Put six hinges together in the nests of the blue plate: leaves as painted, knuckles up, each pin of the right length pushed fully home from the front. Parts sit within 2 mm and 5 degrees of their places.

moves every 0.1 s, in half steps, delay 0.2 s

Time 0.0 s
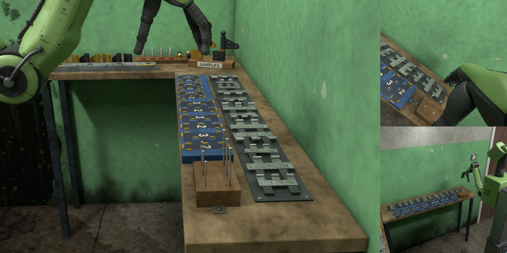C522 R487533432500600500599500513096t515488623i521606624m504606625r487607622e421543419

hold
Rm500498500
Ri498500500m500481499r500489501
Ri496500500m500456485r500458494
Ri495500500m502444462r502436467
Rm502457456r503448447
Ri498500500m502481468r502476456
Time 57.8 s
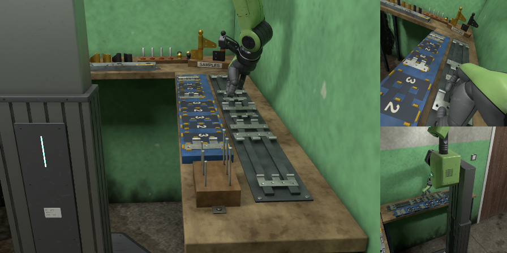C522 R523589533475597494505508600021t517522606i517572608m507544574r490540566e510475501

R499500502
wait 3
B505500505
B517500517
B532501529
R497500514 B542501535
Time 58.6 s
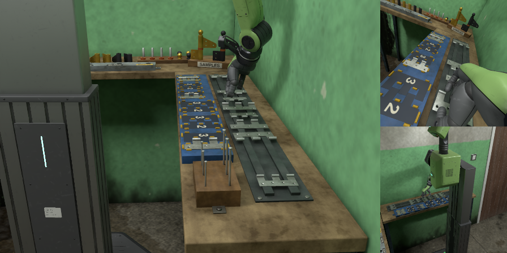C522 R523589536475597494503507600021t517522606i517572608m507544574r490540566e511475508

B545501536
R497498505 B538500532
B524500520
hold
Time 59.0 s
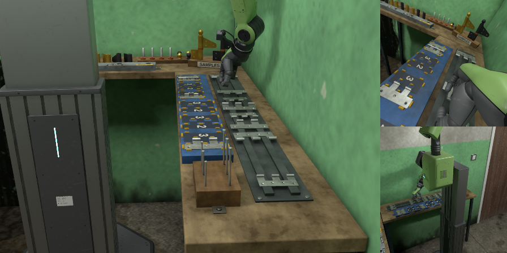C522 R520589571476597490491508599021t517522606i517572608m507544574r490540566e511475539

R502500483
hold
hold
hold
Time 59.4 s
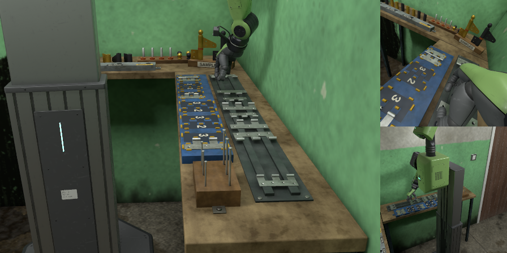C522 R519588574477597490489508599021t517522606i517572608m507544574r490540566e511475541

hold
hold
hold
R502500496
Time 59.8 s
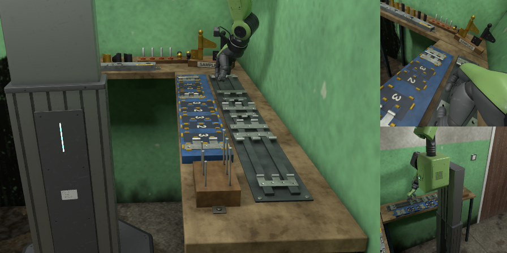C522 R519588576477597490489508599021t517522606i517572608m507544574r490540566e511475542

hold
R502500505
R509504505502502496500
R522508505505504494500
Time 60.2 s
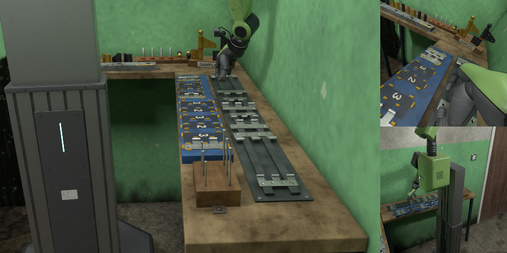C522 R519588576477597490489508599021t517522606i517572608m507544574r490540566e511475542

R533514506506506492500
R537518506508506489500
R537524506509506487500
R531528505507506486500
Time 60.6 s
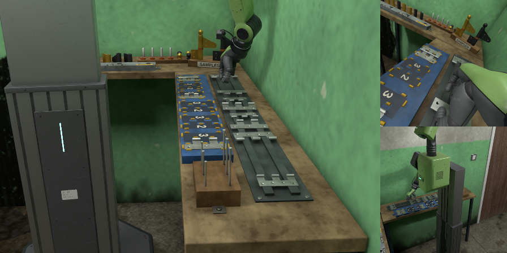C522 R525591577481598494492505600021t517522606i517572608m507544574r490540566e509480542

R519526503505504487500
R509524500502502488500
R502520501501502489500
R499516502499502493500
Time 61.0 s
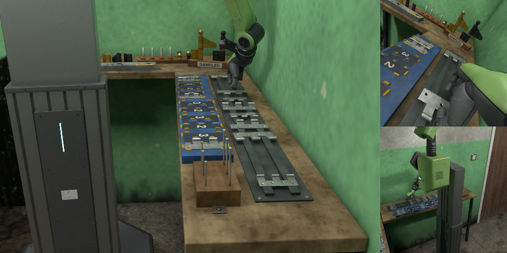C522 R531596578491600500496500600021t517522606i517572608m507544574r490540566e505487542

R500512500501500494500
R500508500
R500504500499500497500
hold
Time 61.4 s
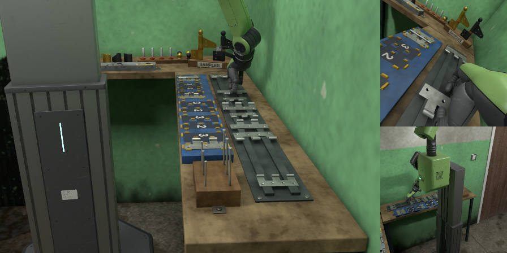C522 R531600578496600500496500600021t517522606i517572608m507544574r490540566e503490542

hold
Rt500505500i500495500
hold
Ri500495500
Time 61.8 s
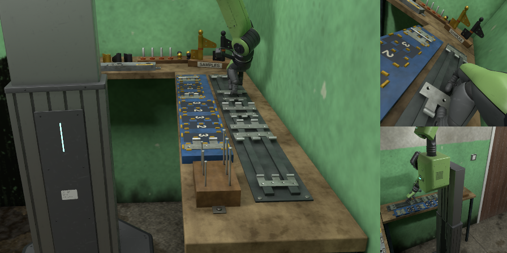C522 R531600578497600499496501600020t517523606i517571608m507544574r490540566e503489542

Ri501495500
Ri501495500
Rt501501500i501495500
Rt500499499i500499499
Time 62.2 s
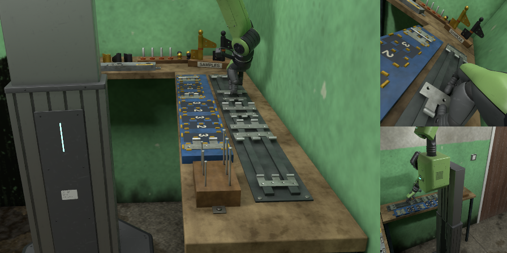C522 R531600578497600499496500600013t517527607i518565608m507544574r490540566e503489542

Rt500502498i500498498m500500498r500500498
Rt500503498i500498498m500500497r500500497
Rt500504499i500496499m500500497
Rm500500497r500500497
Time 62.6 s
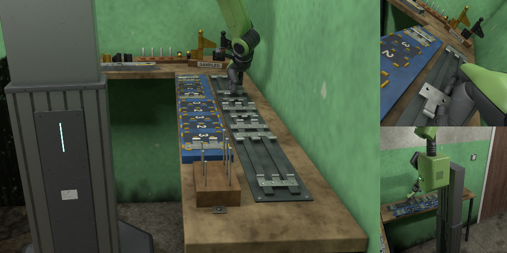C522 R531600578497600499496501600013t517527606i518565607m507544572r490541564e504489542

Ri501495499m500500497r500500497
Rm500500497
R500500500m500500497r500501497
R500494500501500503500
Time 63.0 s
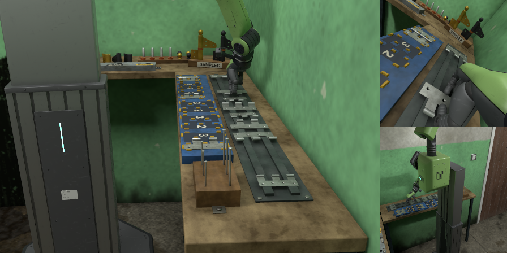C522 R531600578497600499497501600012t517527607i518565608m507544569r490541561e504489542

R500488500501500507500m500500497r500501498
R500480500500500509500
R493476505499498511500
R476476519496498512500
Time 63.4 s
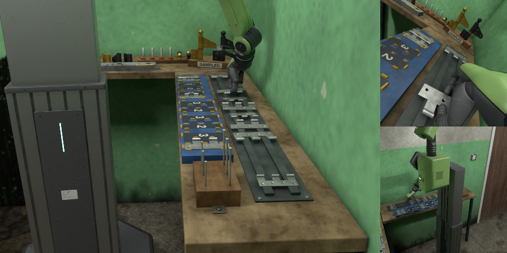C522 R531597578492600500497500600012t517527607i518565608m507544565r490542558e505488542

R459476540492498511500
R438476562483502507500
R428478573477508501500
R436478570476520494500
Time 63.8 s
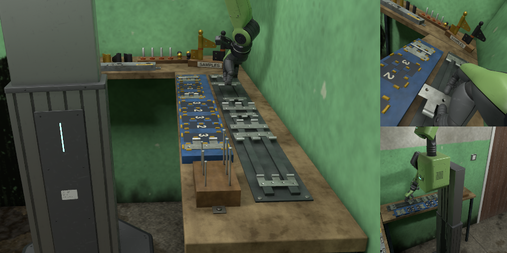C522 R523592586485599493496507600012t517527607i518565608m507544565r490542558e511479545

R454478562478532491500
R470478554483544489500
R481478549490556488500
R488480545499568488500
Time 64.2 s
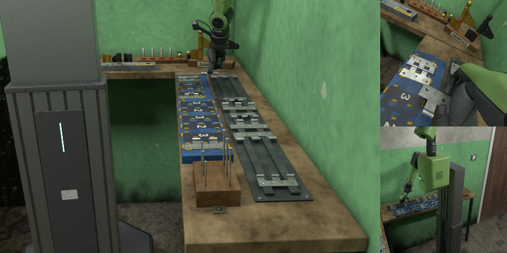C522 R512588599487597480519523595012t517527607i518565608m507544565r490542558e517470554

R490482540507578490500
R488486532513582493500
R482492527517582498500
R475498523520582501500
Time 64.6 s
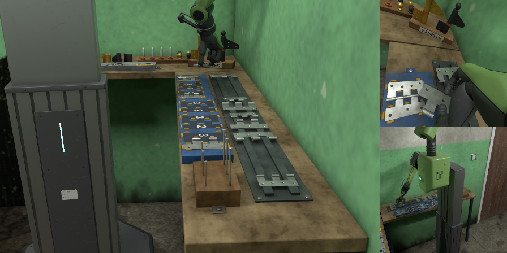C522 R509584609485598491569517570012t517527607i518565608m507544565r490542558e516473554

R467502521521582504500
R456506520519582507500
R447510520516582508500
R439512522513582509500
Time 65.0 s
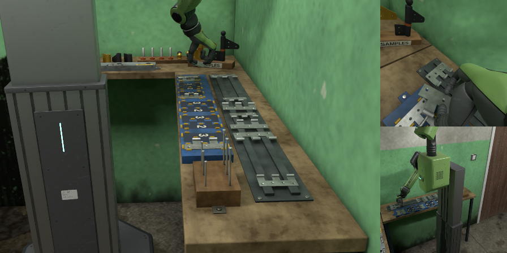C522 R502584614484597516597513519012t517527607i518565608m507544565r490542558e505490546

R430514526508582511500
R423516530502582510500
R425514531494578508500
R433508528487572504500
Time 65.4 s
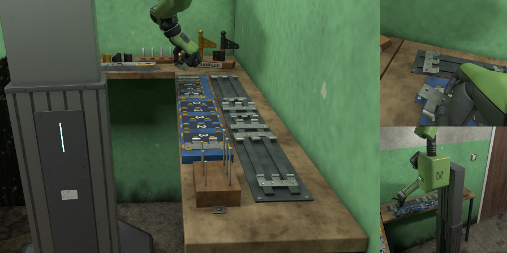C522 R487587621492595531589521459012t517527607i518565608m507544565r490542558e485512549

R447500524482560500500
R463494519481544497500
R480494512486528497500
R494496503492514498500
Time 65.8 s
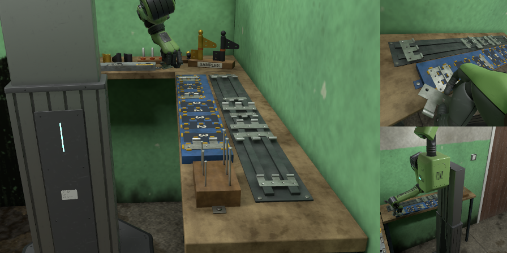C522 R476587626503598521561515422012t517527607i518565608m507544565r490542558e469525565

hold
hold
hold
R500500500
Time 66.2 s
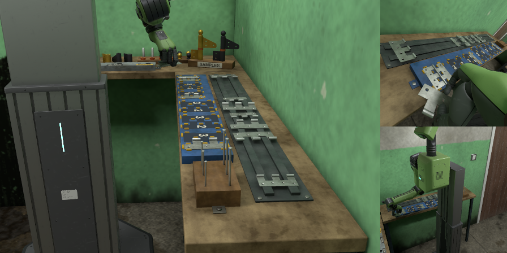C522 R475587626506598517556511418012t517527607i518565608m507544565r490542558e467526568

hold
B496500495
B488500483
B479501467
B470502450
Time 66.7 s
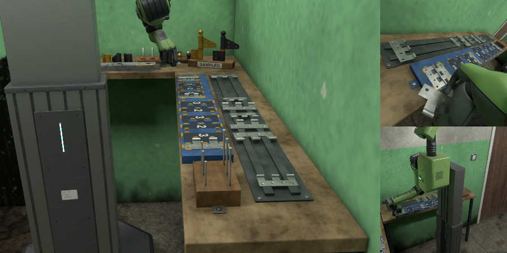C522 R476587625506598517556511418012t517527607i518565608m507544565r490542558e468526565

B462502439
B456503431
B453504425
R497500496 B451504422
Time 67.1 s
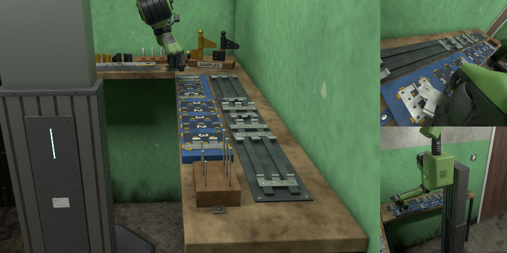C522 R487587599508598516544511411012t517527607i518565608m507544565r490542558e470526538

B450505424
R498498499 B452504427
B456504435
B461503443
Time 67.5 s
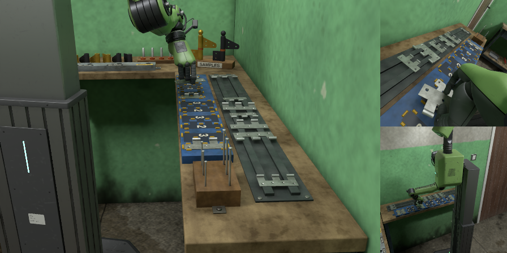C522 R497587556511598514522511403012t517527607i518565608m507544565r490542558e467526500

B469503455
B478502469
R502500505 B487502483
R503500508
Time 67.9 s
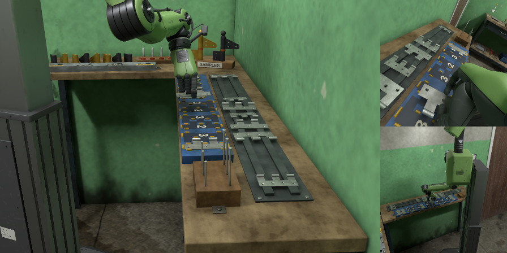C522 R497587524514598512506512401012t517527607i518565608m507544565r490542558e460526477

hold
hold
hold
hold
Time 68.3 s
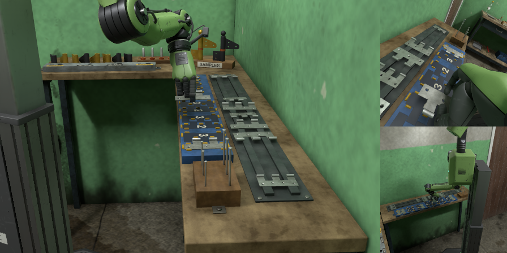C522 R497587521514598512504512401012t517527607i518565608m507544565r490542558e459526476

R504504500 B500500500
R511512506
R514522512501502498500
R516528513
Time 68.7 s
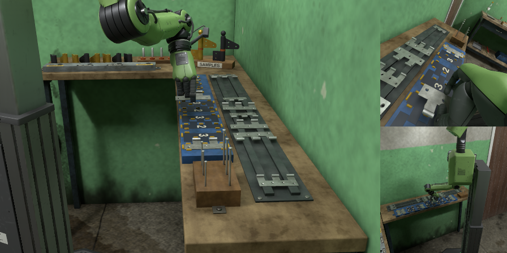C522 R498588521514598512504512401012t517527607i518565608m507544565r490542558e460526477

R511524508502502501500
R505518503
R502516501
R500512500
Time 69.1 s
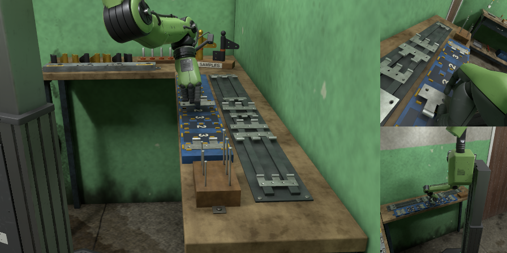C522 R501593523514598512503512401012t517527607i518565608m507544565r490542558e461526480

R500510500
R500506500
hold
hold
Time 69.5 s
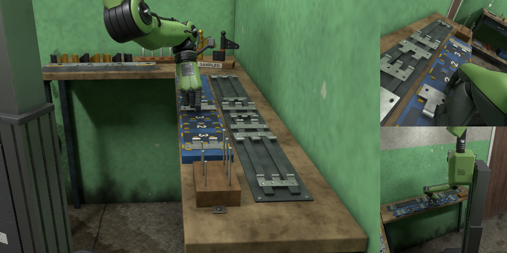C522 R501596524513598513503513401012t517527607i518565608m507544565r490542558e461527481

hold
hold
R498502499
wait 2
R497500501499500502500
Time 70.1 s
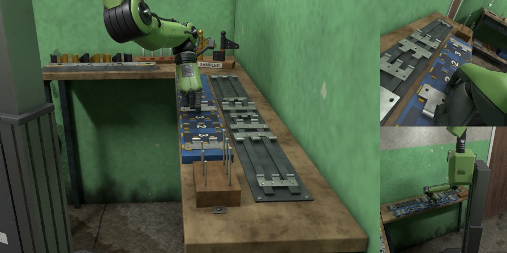C522 R501596523513598513503513401012t517527607i518565608m507544565r490542558e461527481

R499500502
hold
hold
hold
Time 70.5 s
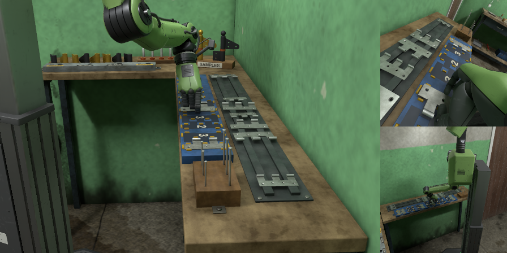C522 R501596524513598513503512401012t517527607i518565608m507544565r490542558e461527481

Rt500501499i500498499
Rt499500500i500499500
Rt500498500i500502500
Rt500497501i500503500
Rt500495500i500505500
Rt500497500i499505500m500500504r500499503
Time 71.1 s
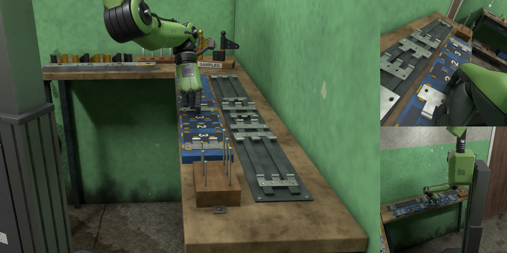C522 R501596524513598513503512401014t517526607i518566608m507544565r490542558e461527481

Rm500500506r500499505
Rt500500499m500500506r500499506
R500498500i500500499m500500505r500499505
R500494500m500500504
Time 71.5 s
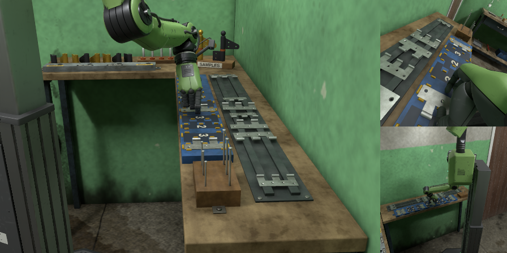C522 R501596524513598513503512401020t517523607i517571608m507544570r490541563e461527481

R500488500501500498500
R498482499
R505474498499498497500t500499500i500501500
R517468498497496496500
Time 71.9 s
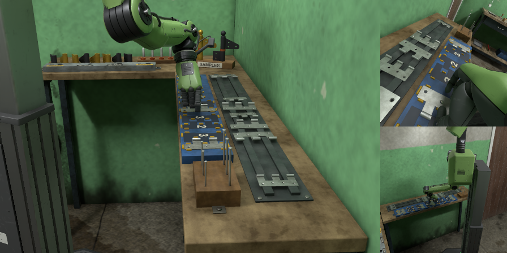C522 R501594524514598513503513401019t517523606i517570607m507544574r490540565e461526480

R538462497496490495500
R563458497493482496500
R575456499488480496500
R572458500488484498500r500500501
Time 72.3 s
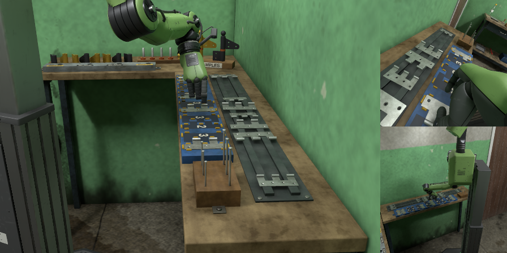C522 R509586523516598511511509401021t517522606i517571607m507544574r490540565e467524479

R559464499489488499500
R543470500492492498500
R527480500496496498500
R513492498498498499500
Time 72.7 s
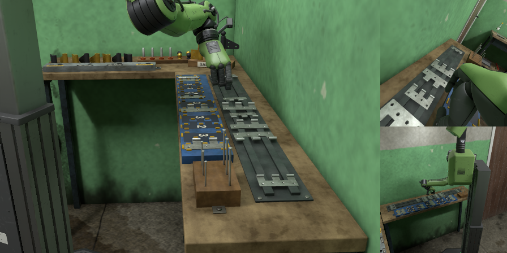C522 R522578523516599505521501402021t517522606i517571607m507544574r490540566e475521481

hold
hold
hold
B501500495
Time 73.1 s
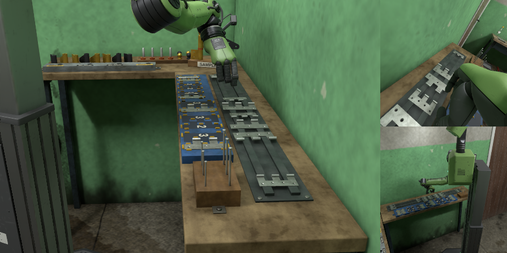C522 R524577522517599504522500402021t517522606i517571607m507544574r490540566e477520481

B503500481
B505500462
B506500449
B507500447
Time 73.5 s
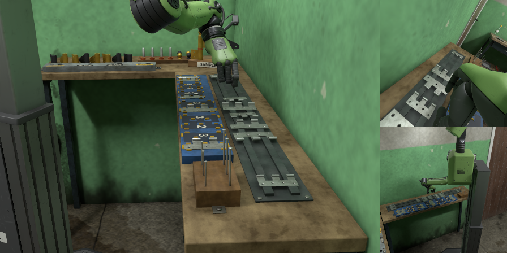C522 R525577516517599503516500401021t517522606i517571607m507544574r490540566e476520478

R499500497 B506500455
B504500471
R499498502
R498498504
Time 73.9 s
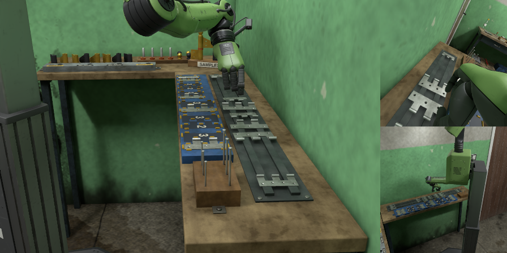C522 R528577500517599501503500400021t517522606i517571607m507544574r490540566e474520469

hold
R500500500
hold
hold
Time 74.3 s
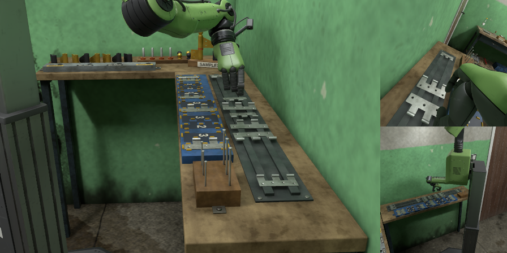C522 R527577501517599501503500400021t517522606i517571607m507544574r490540566e474520469

hold
hold
R500508500e500508500
R500524500e500524500
R500536500e500538500
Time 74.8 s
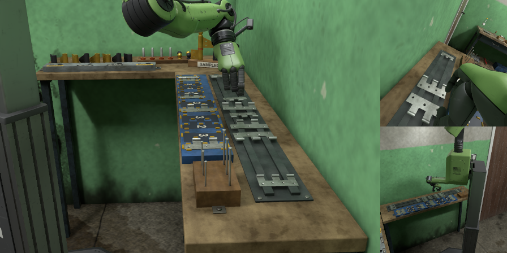C522 R528578501517599501503500400021t517522606i517571607m507544574r490540566e474521469

R499540502e500542500
R499532502e500534500
R499516502e500518500
hold
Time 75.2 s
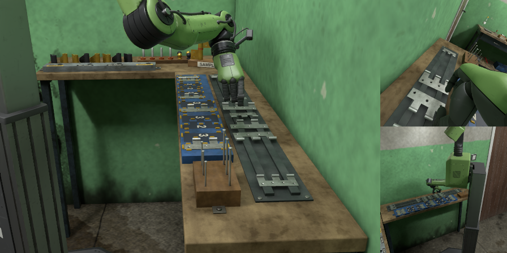C522 R528586501517599501503500400021t517522606i517571607m507544574r490540566e474529469

hold
hold
hold
R506506497
R514512494
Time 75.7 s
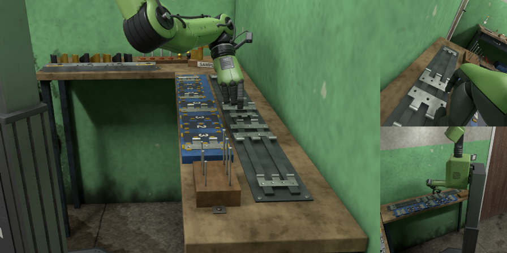C522 R528586501517599501503500400021t517522606i517571607m507544574r490540566e474529469

R521520491
R524526488
R524532488
R522532489
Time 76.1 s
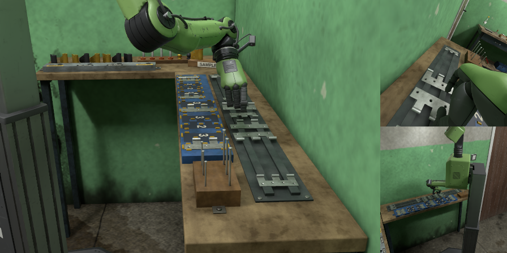C522 R531590499517599500503500400021t517522606i517571607m507544574r490540566e475529470

R513528493501500503500
R506522497500500504500
R501518498500500504500
R498516499500500504500
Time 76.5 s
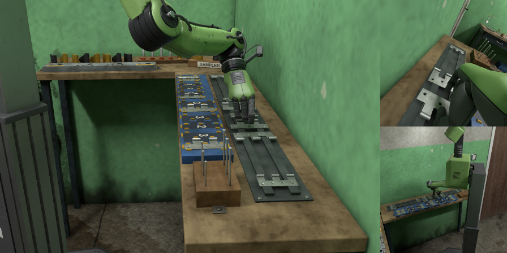C522 R535596497516599500503500400021t517522606i517571607m507544574r490540566e477529473

R500514500
R500510500501500503500
hold
hold
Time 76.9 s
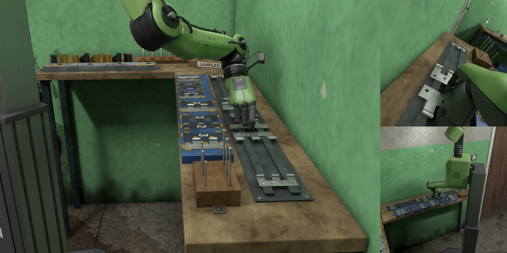C522 R535600497513599500503500400021t517522606i517571607m507544574r490540566e477529475

Rt500504500i500496500
Rt500505500i500495500
R500500500
Ri501495500
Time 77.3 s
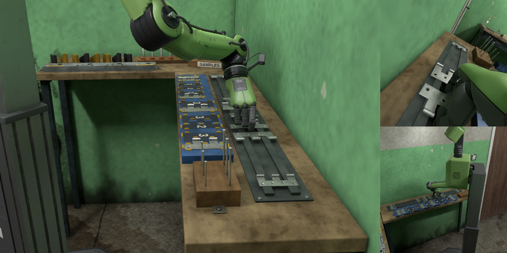C522 R535600497512599500503500400016t517525606i517568607m507544574r490540566e477529475

Rt501502500i501495500
hold
Rt500499500i500499500r500500499
Rt500502498i500498498m500500497r500500497
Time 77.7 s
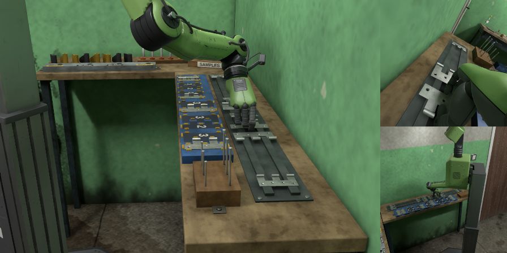C522 R535600497512599500503500400013t517526607i518564608m507544574r490540566e477529475

hold
Rt500505499i500496499m500500497r500500497
Rt500504499m500500497r500500497
Rm500500497
Rm500500497r500500497
